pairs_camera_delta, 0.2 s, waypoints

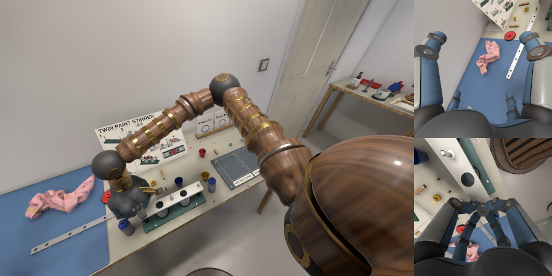R -267 279 629, -1 73 69, -72 47 -50, 22, tips 0 -20 178, 21 0 178, 0 22 178, -21 0 178. L -719 257 400, 15 -17 97, 99 -2 -15, 195, tips 0 110 179, 110 0 179, 0 -110 179, -110 0 179. Base. Camera 773, 0 -73 -68

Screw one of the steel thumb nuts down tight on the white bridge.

R: position x=+0 y=+7 z=+7 rotation rx=+0.0 ry=+0.0 rz=+0.1 grip=-14 thumb thumb_x=+0 thumb_y=+12 thumb_z=-7 index index_x=-18 index_y=-1 index_z=-10 middle middle_x=+1 middle_y=-17 middle_z=-9 ring ring_x=+16 ring_y=+0 ring_z=-8 | L: position x=+0 y=+0 z=-1 rotation rx=+0.0 ry=+0.4 rz=+0.1 middle middle_x=+0 middle_y=+0 middle_z=+0 ring ring_x=+0 ring_y=+0 ring_z=+0 | base forward=+0 left=+0 turn_left=-0.1
